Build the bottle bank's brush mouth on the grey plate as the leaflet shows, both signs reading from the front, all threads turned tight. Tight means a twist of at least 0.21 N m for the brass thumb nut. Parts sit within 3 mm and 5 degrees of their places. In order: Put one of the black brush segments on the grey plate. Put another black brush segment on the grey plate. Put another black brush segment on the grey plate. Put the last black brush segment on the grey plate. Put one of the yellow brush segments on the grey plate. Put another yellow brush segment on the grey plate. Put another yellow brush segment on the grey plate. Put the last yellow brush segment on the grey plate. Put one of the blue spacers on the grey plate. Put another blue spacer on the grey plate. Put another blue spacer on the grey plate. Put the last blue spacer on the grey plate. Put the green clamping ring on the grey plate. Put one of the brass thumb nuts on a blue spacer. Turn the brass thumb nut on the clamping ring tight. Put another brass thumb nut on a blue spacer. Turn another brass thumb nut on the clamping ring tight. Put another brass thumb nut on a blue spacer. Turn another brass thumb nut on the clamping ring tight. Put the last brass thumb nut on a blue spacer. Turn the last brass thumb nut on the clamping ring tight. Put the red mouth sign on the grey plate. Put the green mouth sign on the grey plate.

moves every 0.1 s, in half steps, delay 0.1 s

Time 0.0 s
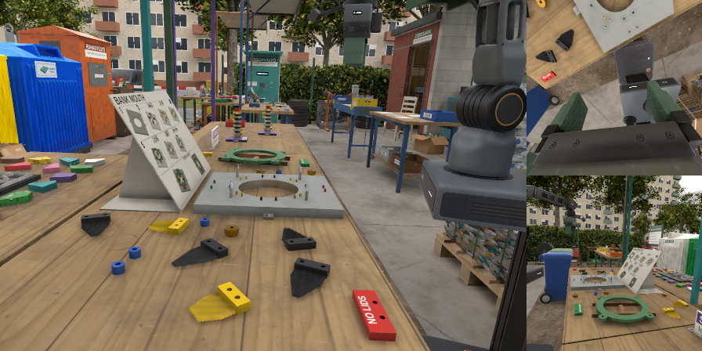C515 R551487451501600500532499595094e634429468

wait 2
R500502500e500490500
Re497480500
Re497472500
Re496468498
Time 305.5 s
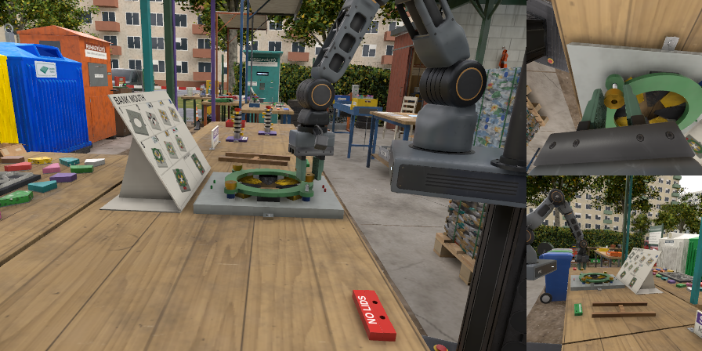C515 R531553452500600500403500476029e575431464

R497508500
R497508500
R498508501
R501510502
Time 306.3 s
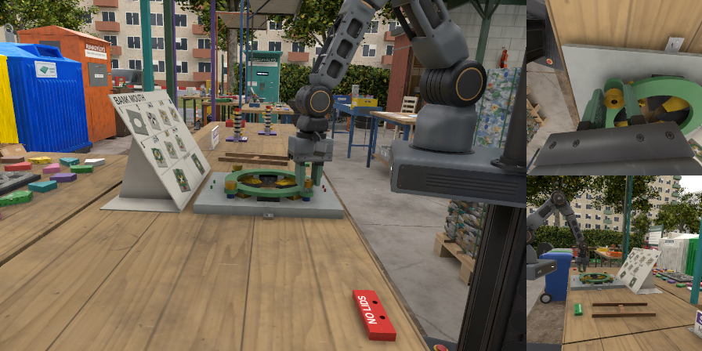C515 R531557452500600500403500476029e572433463

R500508500
R500508500
R500508500
R500500500
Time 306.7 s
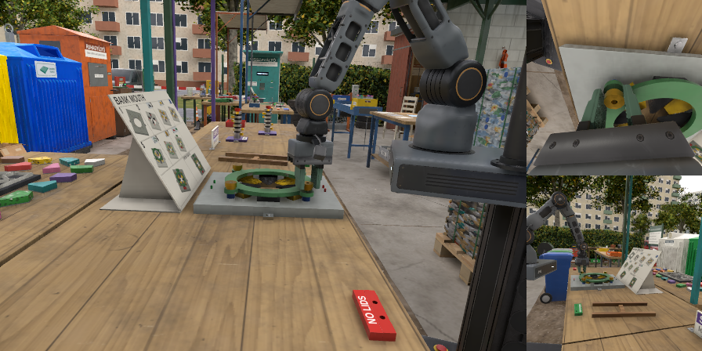C515 R531559452500600500403500476029e571434463

hold
hold
hold
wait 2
R500500500500508500500
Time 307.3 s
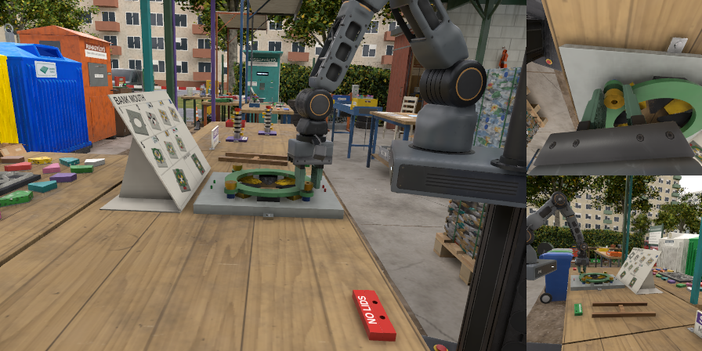C515 R531559452500600500403500476029e571434463

R499500498500548500500
R499500498500592500500
R499500498499610498500
R499500498499614498500
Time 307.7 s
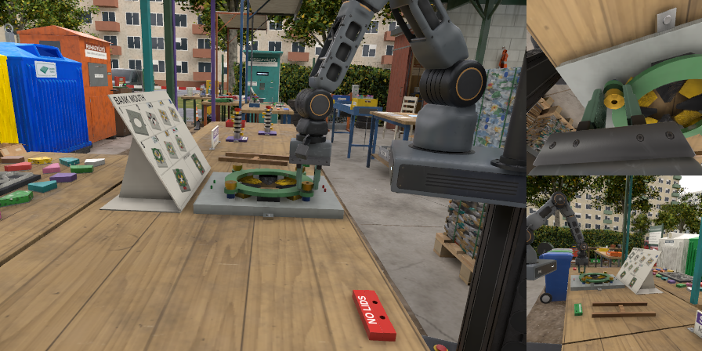C515 R531559452500600500406500533029e571434463

R500500500499616498500
R500500500497616500500
R500500500497614500500
R500500500499614498500
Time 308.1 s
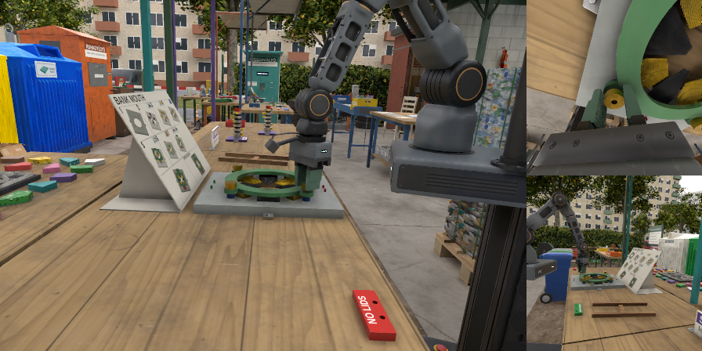C515 R530559453500600500465500594029e571434463

R500500500499614498500
R500500500497616500500
R500500500497616500500
R500500500497616500500
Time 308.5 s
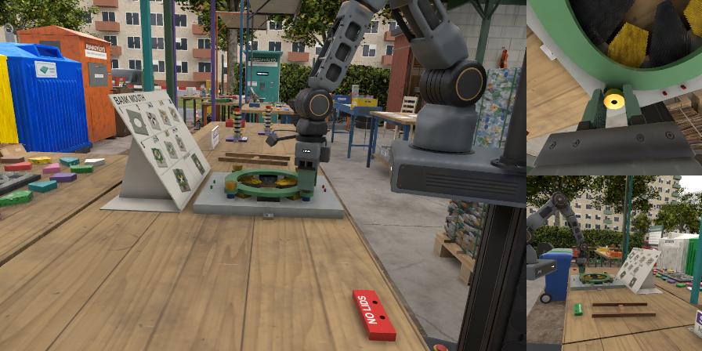C515 R530559453500600500550500587029e571434463

R500500500497614500500
R500500500497614500500
R500500500498614501500
R500500500498614501500
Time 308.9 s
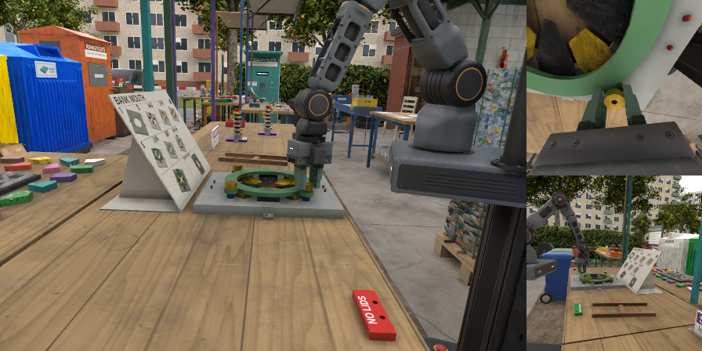C515 R531559453500600500598500518029e571434463

R499500498498614501500
R499500498498614501500
R499500498498614501500
R499500498500608500510
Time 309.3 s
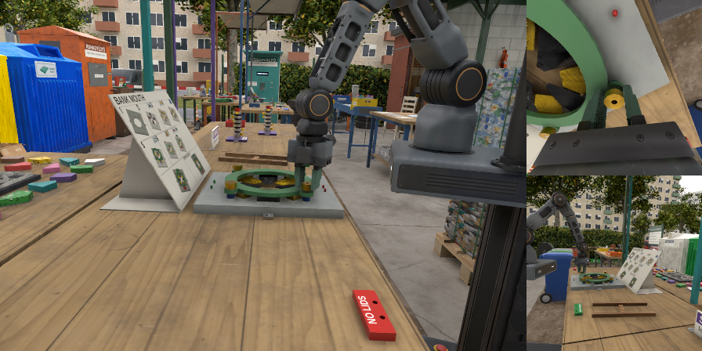C515 R531559453500600500577500436029e571434463

R499500498500568500509
hold
hold
R500500500500500500500
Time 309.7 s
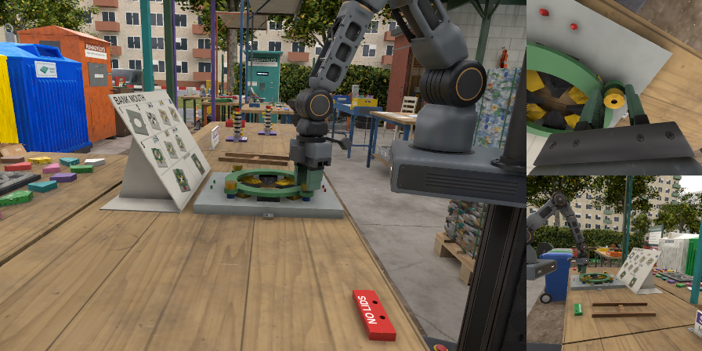C515 R530559452500600500554500416038e571434463

hold
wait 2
R500500500500452500500
R500500500500404500500
R500500500500388500500
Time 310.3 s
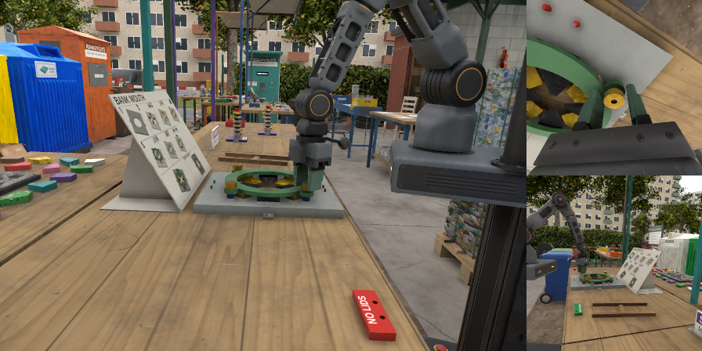C515 R531559452500600500574500432038e571434463

R500500500501388502500
R500500500501388502500
R500500500500386500500
R500500500502386499500
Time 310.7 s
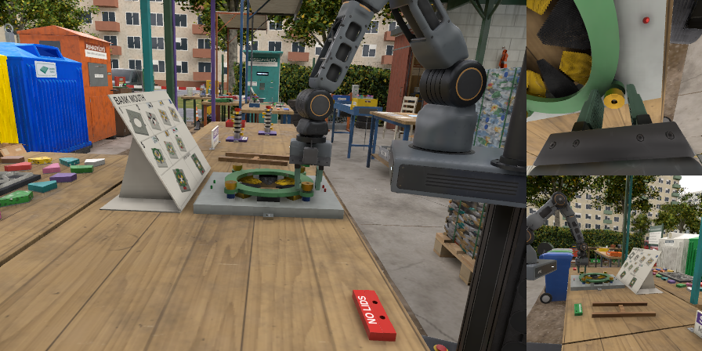C515 R531559452500600500599500511038e571434463

R501500502503388500500
R500500500500388500500
R500500500500386500500
R500500500500386500500
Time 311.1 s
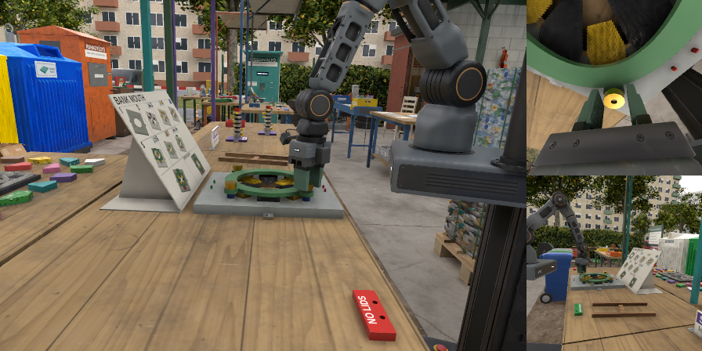C515 R531559452500600500556500583038e571434463

R500500500500388500500
R500500500501388502500
R501500502501388502500
R500498500502386499500
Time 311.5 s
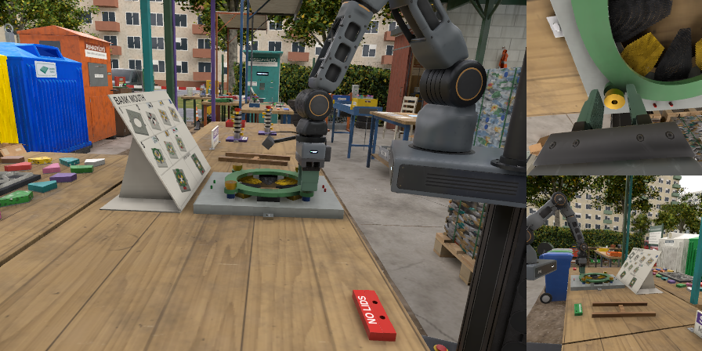C515 R531559452500600500474500597038e571434463

R500498500502386499500
R500500500500388500500
R500500500500388500500
R500500500501386502500
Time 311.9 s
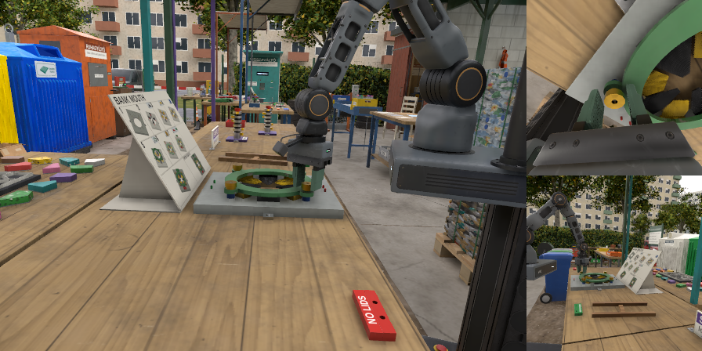C515 R531559452501600500410501543038e571434463

R500500500501386502500
R500500500500388500500
R500500500500388500500
R500500500500388500500
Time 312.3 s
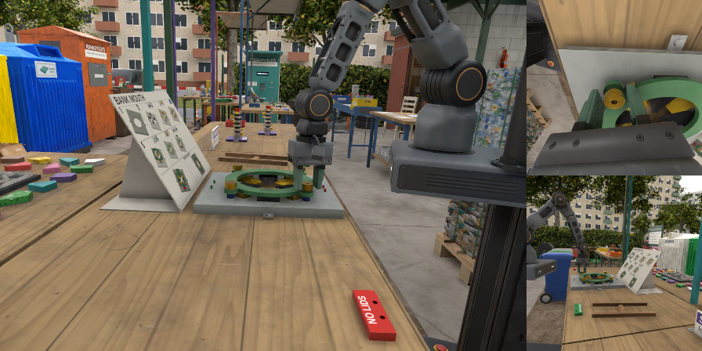C515 R531559452500600500409500460038e571434463

R501500502501388502500
R501500502501388502500
R500500500500394500482
R499500498500434500500
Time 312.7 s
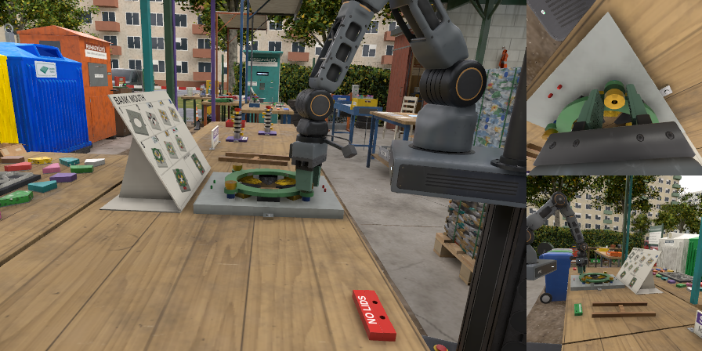C515 R531559452500600500479500402038e571434463

R500500500500478500500
hold
hold
hold
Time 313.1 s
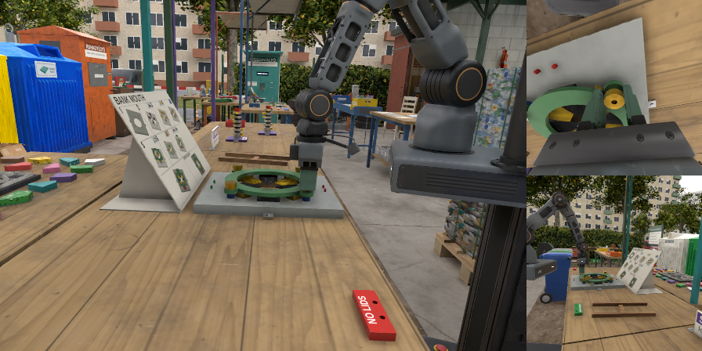C515 R531559453500600500489500401029e571434463

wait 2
R500500500500548500500
R500500500500596500500
R500500500500612500500
R500500500500612500500
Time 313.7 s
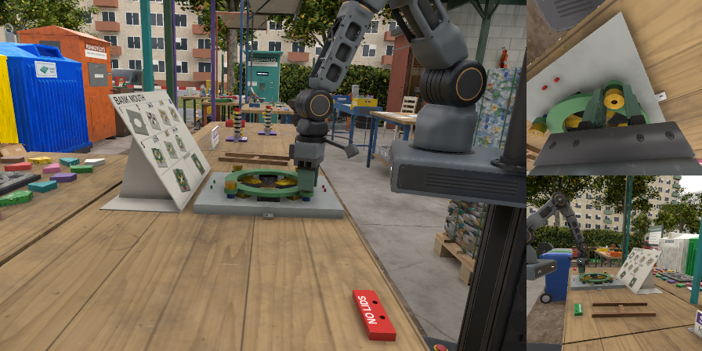C515 R531559453500600500446500416029e571434463

R500500500499612498500
R500500500497614500500
R500500500498614501500
R500500500500612500500
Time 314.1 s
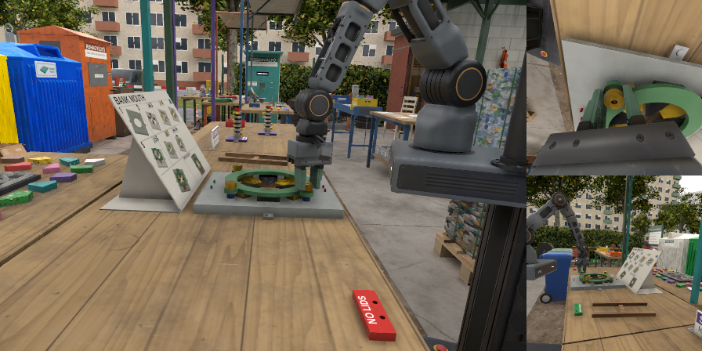C515 R531559453500600500401500487029e571434463

R500500500500612500500
R500500500500614500500
R500500500499614498500
R500500500497612500500
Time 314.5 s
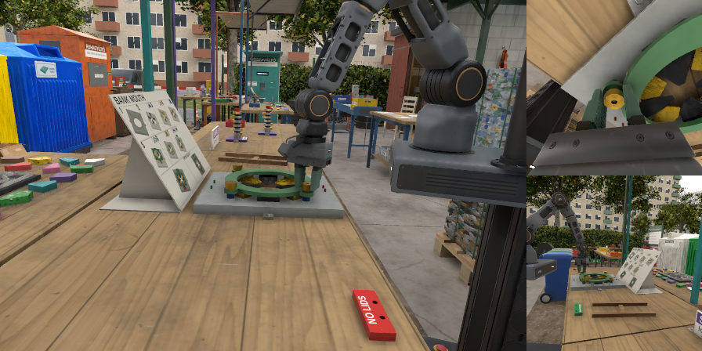C515 R531559453500600500425500567029e571434463

R500500500498612501500
R502500499499614498500
R502500499499614498500
R502500499498612501500
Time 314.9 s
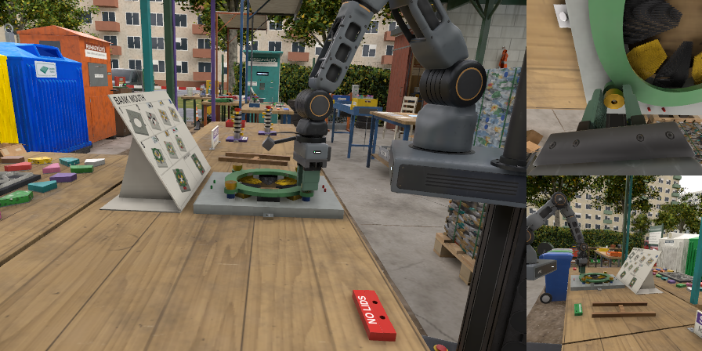C515 R531559453500600500502500600029e571434463

R502500499498612501500
R502500499497614500500
R500500500497614500500
R500500500497612500500
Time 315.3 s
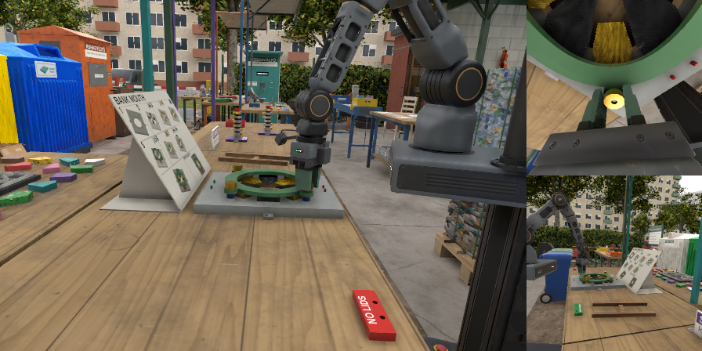C515 R531559453500600500577500564029e571434463

R500500500498612501500
R500500500500614500500
R500500500500612500500
R500500500498612501500
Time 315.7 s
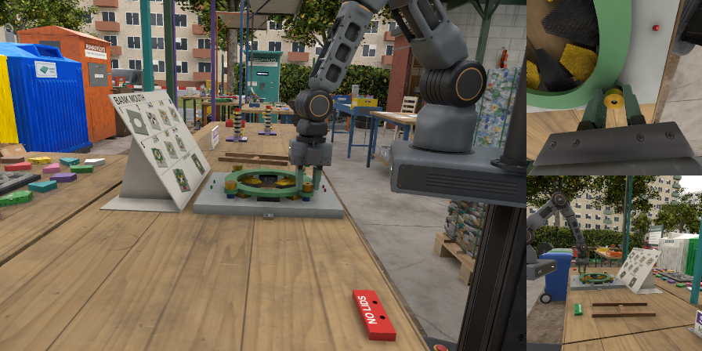C515 R531559453500600500599500483028e570434463

R500500500498614501500
R500500500500606500510
R500500500500564500500
R500500500500522500500
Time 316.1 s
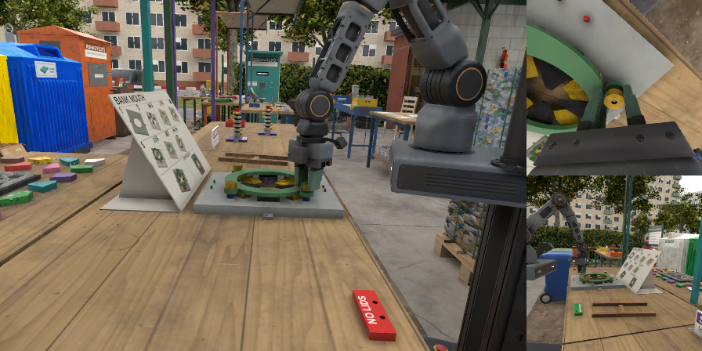C515 R531559453500600500558500418029e571434463

hold
hold
hold
R500500500500452500500
R500500500500404500500
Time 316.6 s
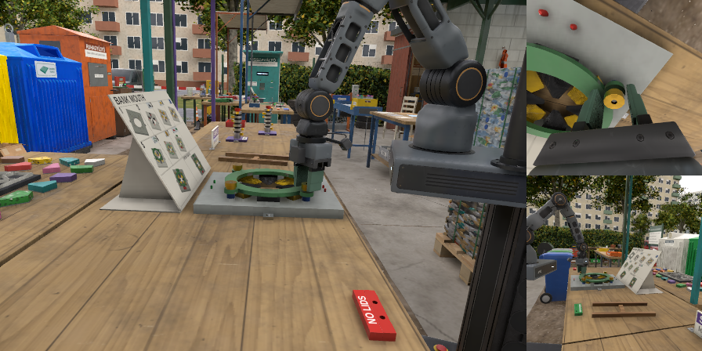C515 R531559453500600500558500419038e571434463

R500500500500390500500
R500500500500388500500
R500500500500386500500
R500500500500386500500
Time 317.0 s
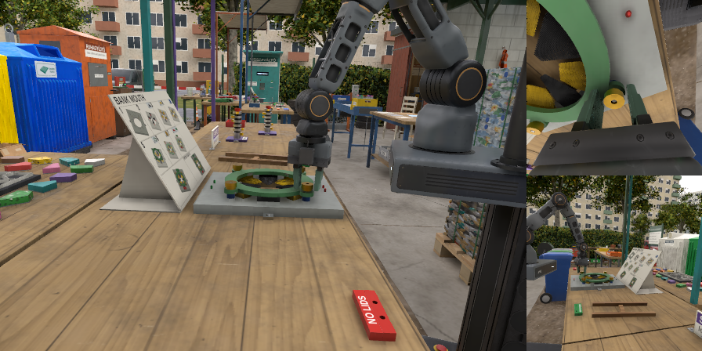C515 R531559452500600500599500489038e570434463

R500500500501388502500
R500500500501388502500
R500500500500386500500
R500500500502386499500
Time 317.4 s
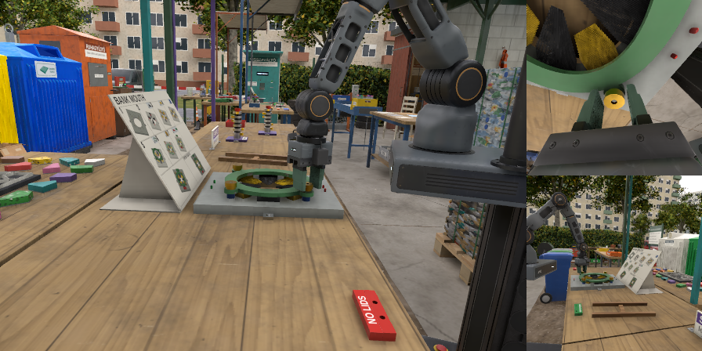C515 R531559452500600500573500569038e570434463

R500500500503388500500
R500498500500388500500
R500498500500388500500
R500500500500386500500
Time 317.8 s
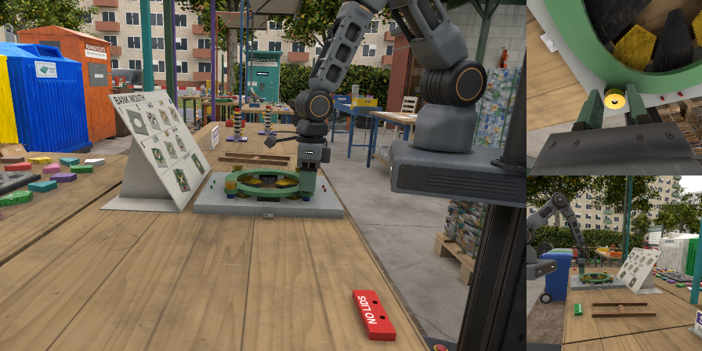C515 R531559452500600500496500600038e571434463

R500500500500386500500
R501500502501388502500
R501500502501388502500
R500500500500388500500
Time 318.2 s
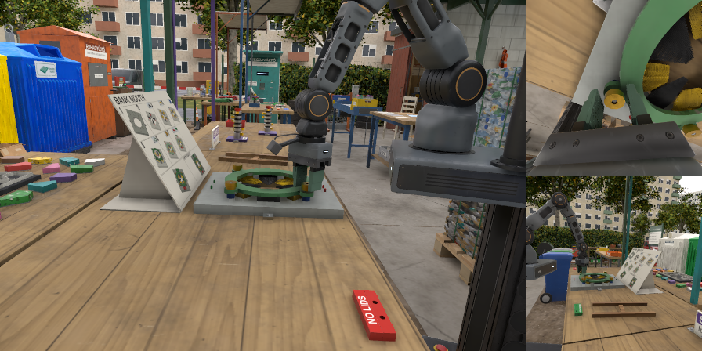C515 R531559453500600500415500553038e571434463

R500500500502388499500
R500500500501386502500
R500500500501386502500
R500500500500388500500
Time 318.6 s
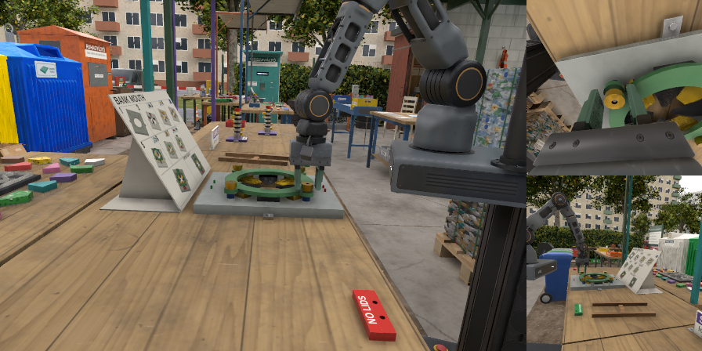C515 R531559452500600500405500470038e571434463

R500500500500388500500
R500500500501388502500
R500500500501388502500
R500500500500394500481
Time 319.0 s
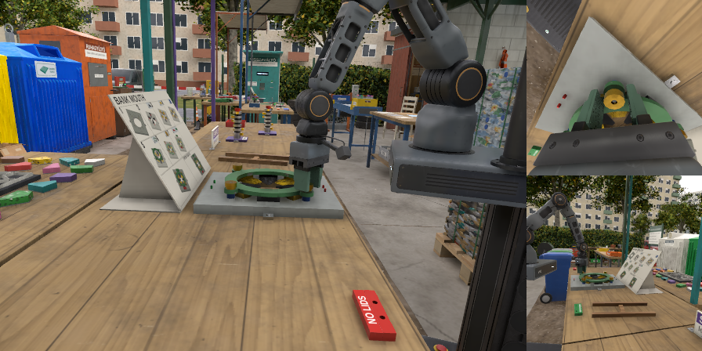C515 R531559452500600500460500408038e571434463

R500500500500434500500
hold
hold
R500500500500500500500
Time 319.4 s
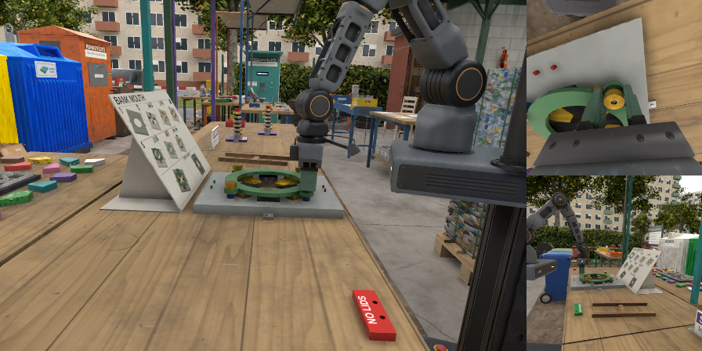C515 R531559453500600500489500401028e570434463

hold
hold
hold
R500500500500548500500
R500500500500596500500
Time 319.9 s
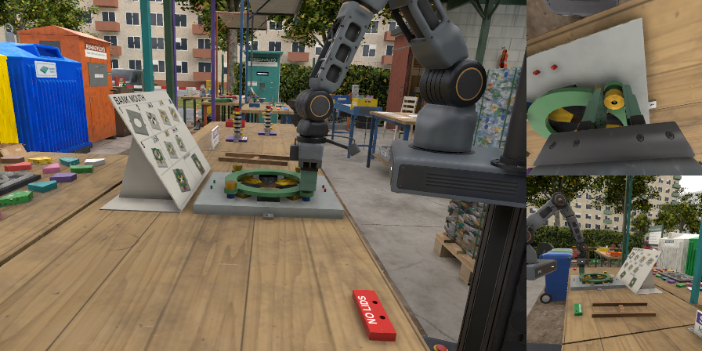C515 R531559453500600500474500403028e571434463

R500500500500612500500
R500500500499614498500
R500500500499614498500
R500500500500612500500
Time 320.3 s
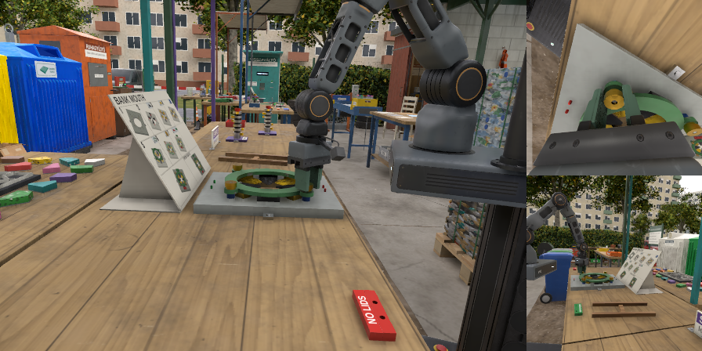C515 R531559452500600500410500456027e570435463

R500500500500612500500
R500500500498614501500
R500500500498612501500
R501500502497612500500
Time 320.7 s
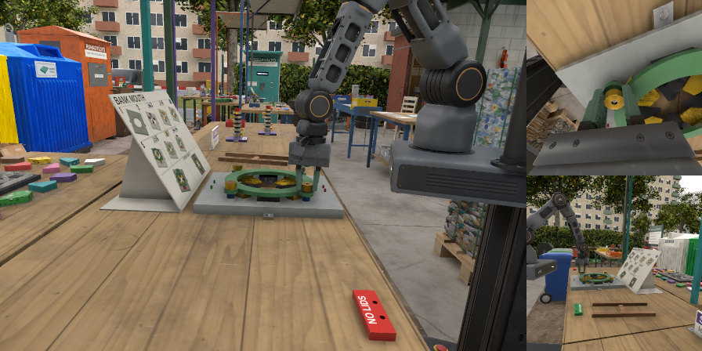C515 R531559452500600500408500539027e570435463

R501500502497614500500
R501500502500614500500
R503500500500612500500
R503500500497614500500
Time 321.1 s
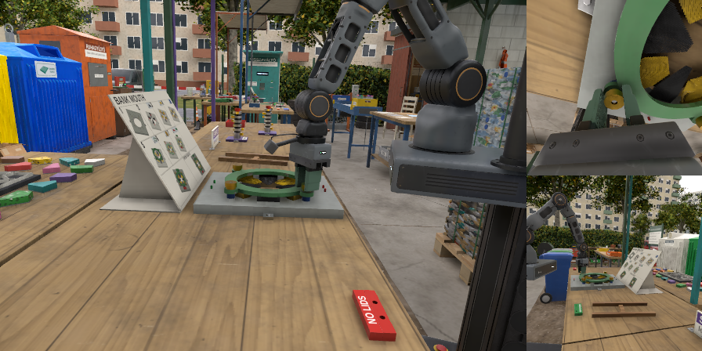C515 R530559453500600500480500598027e570435463

R503500500497614500500
R502500499499612498500
R502500499497612500500
R502500499497614500500
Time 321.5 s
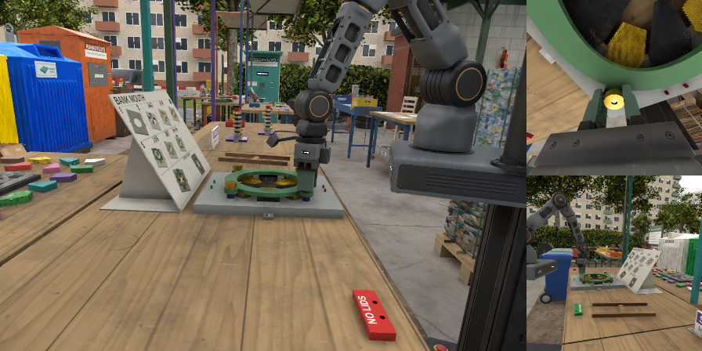C515 R530559453500600500553500585027e570435463

R502500499497614500500
R502500499497612500500
R502500499498612501500
R502500499498614501500
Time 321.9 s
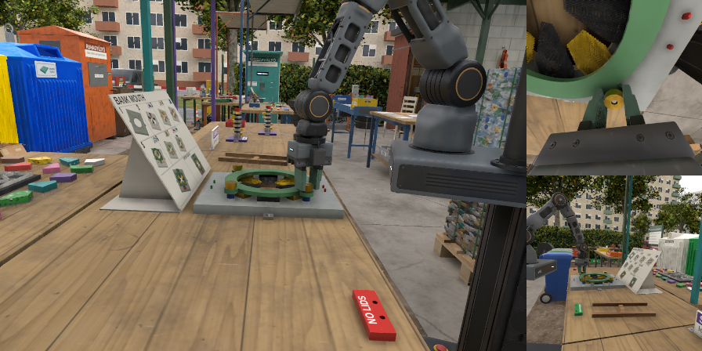C515 R531559453500600500599500515027e570435463

R500500497498614501500
R500500497498612501500
R500500497498612501500
R499500498498604501511
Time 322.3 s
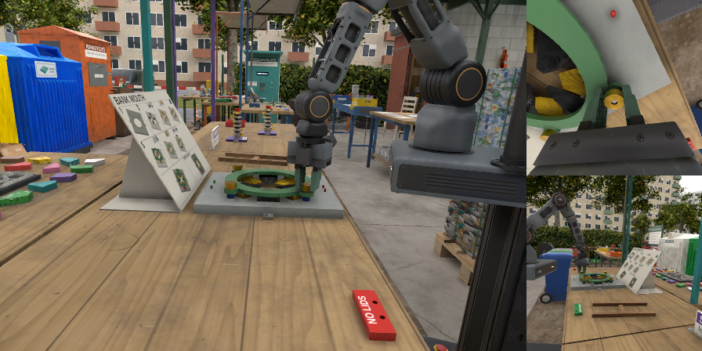C515 R531559453501600501576500435027e570435463

R499500498498566501500
hold
R499500498498504501500
hold
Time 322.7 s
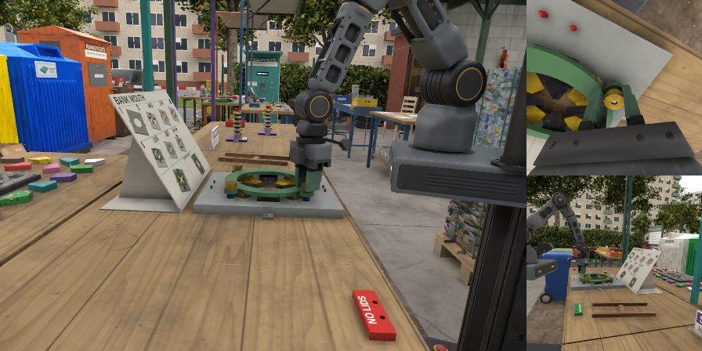C515 R531559452500600500554500416035e570435463

hold
hold
hold
R500500500500452500500
R500500500501404502500
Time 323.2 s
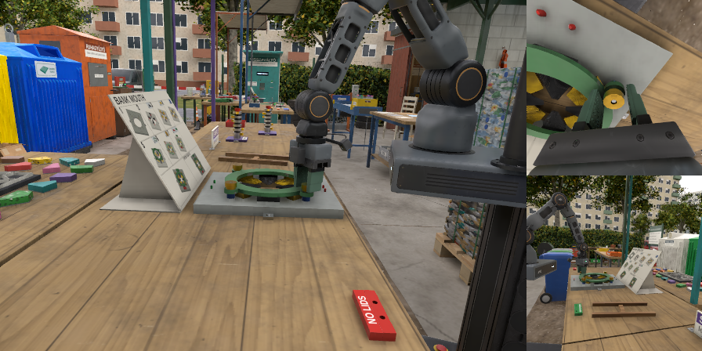C515 R531559452500600500565500424038e570435463

R500500500501388502500
R500500500500386500500
R500500500500386500500
R500500500500388500500
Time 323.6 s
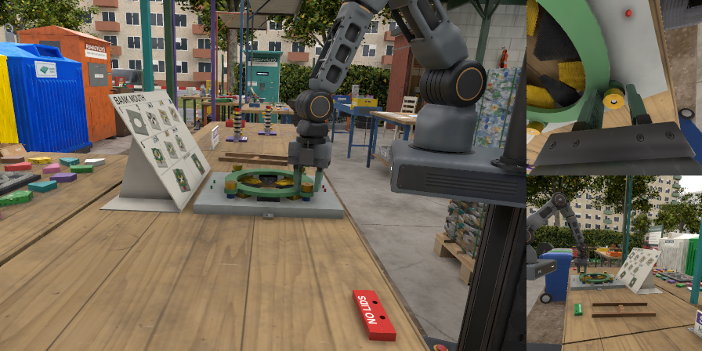C515 R531560452500600500599500489038e570435463

R500498500500388500500
R500498500501388502500
R501500502501386502500
R501500502502386499500
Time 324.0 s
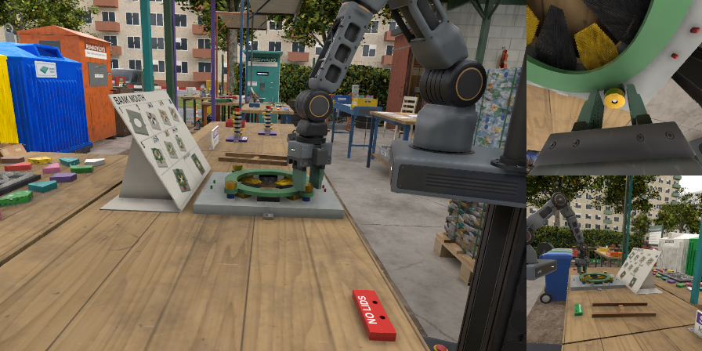C515 R531559452500600500573501568038e570434463

R500500500502388499500
R500500500500388500500
R500500500500388500500
R500500500501388502500
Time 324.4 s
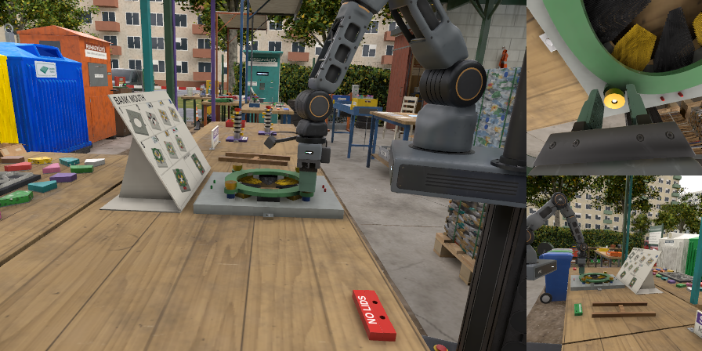C515 R531559452500600500496500600038e570435463

R500500500501386502500
R500500500500386500500
R500500500500388500500
R500500500501388502500
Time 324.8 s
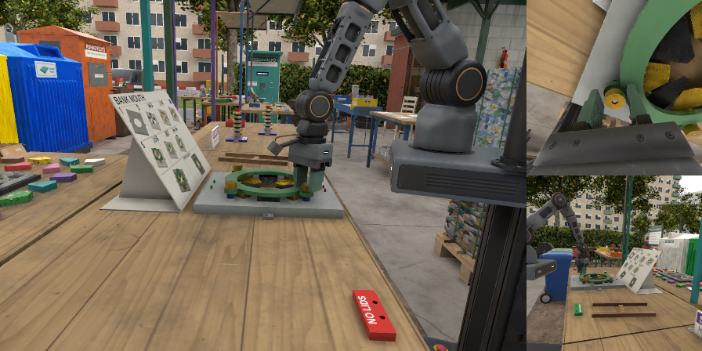C515 R531559452500600500421500562038e570435463

R500500500501386502500
R500500500502388499500
R498500501502388499500
R500500500500388500500
